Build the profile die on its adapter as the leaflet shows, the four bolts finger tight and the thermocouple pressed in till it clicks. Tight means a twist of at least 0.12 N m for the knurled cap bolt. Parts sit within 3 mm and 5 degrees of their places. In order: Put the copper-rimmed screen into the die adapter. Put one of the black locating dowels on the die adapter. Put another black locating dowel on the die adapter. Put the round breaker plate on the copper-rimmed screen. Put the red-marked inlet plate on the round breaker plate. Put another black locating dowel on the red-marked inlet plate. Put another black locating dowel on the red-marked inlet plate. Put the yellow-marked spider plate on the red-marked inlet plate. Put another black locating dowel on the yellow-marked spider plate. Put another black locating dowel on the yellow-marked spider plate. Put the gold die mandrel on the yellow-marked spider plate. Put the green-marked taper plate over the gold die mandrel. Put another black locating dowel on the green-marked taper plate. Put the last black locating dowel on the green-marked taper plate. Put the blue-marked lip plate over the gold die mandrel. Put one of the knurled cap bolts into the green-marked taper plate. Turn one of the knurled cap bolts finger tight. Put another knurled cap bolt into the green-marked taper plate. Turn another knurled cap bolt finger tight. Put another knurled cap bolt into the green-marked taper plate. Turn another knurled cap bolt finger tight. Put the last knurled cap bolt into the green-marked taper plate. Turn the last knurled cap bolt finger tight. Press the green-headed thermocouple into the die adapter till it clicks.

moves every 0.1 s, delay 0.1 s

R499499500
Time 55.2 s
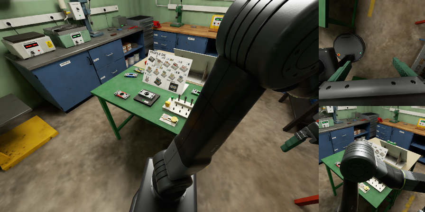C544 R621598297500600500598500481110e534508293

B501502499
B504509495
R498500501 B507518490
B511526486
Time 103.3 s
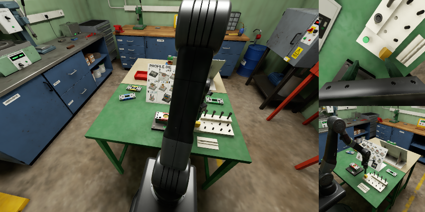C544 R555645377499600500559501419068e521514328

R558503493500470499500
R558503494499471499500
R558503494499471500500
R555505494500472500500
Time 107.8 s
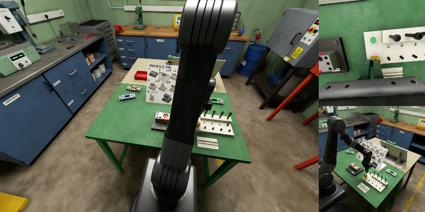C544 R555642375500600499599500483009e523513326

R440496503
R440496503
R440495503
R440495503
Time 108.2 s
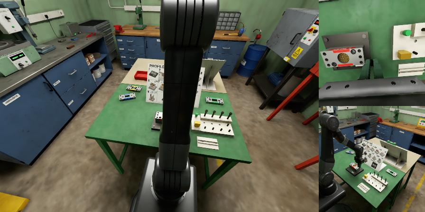C544 R529641377500600500599499483009e512511321

R442497503
R445501503
R457506502
R475513501
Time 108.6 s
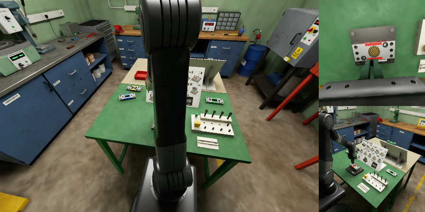C544 R504640378500600499599499483009e503510319

R489513501
R497506501
hold
hold
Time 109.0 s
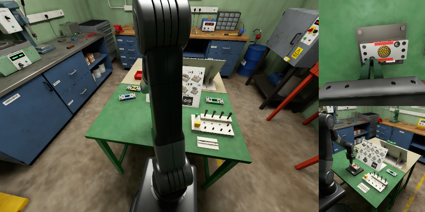C544 R500644378500600499599500483009e499512322

hold
hold
R501500500
R502500500
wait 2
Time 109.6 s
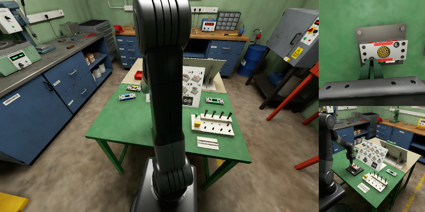C544 R500644378500600499599500483009e499512323

hold
R500503499
R500506499
R500506499
R500506499
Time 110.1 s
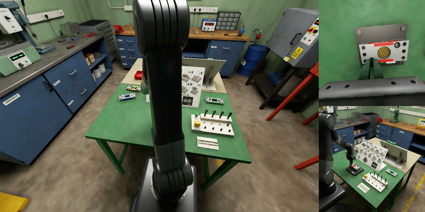C544 R500646378500600499599500483009e499512324

R500507499
R500507499
hold
hold
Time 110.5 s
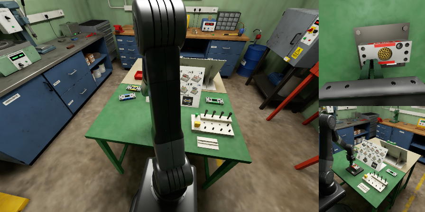C544 R500648378500600499599500483009e498513327

R500501499500500500514
hold
hold
hold
hold
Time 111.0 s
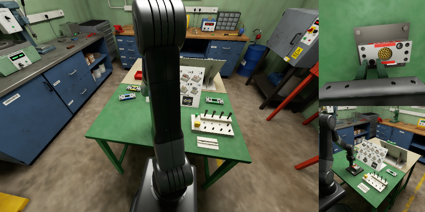C544 R500649378500600500599500483023e498513327

hold
R501499500
hold
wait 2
R501489499
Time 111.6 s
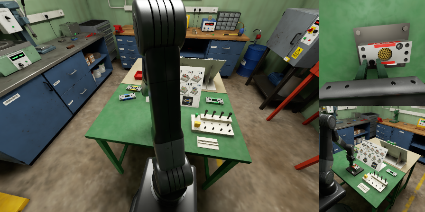C544 R500649378500600499599500483023e498513327

R503476499
R511461501
R522452504
R537455506
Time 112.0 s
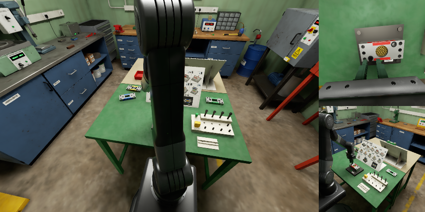C544 R502639379500600500599500483023e501510318

R549466508
R557480510
R562491511
R564500511
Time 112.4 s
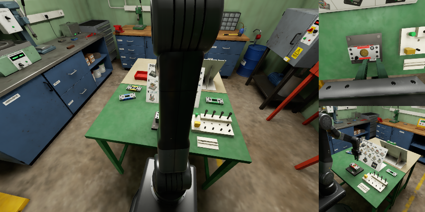C544 R522624382499600500599501483023e509508311

R564505510
R564508506
R564509501
R563509495
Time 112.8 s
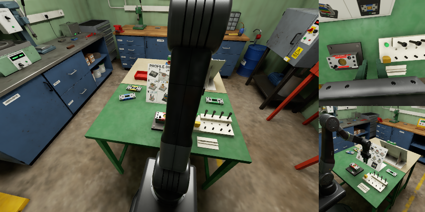C544 R549625386499600500599501483023e517511320

R563509489
R562510484
R560510482
R557513481
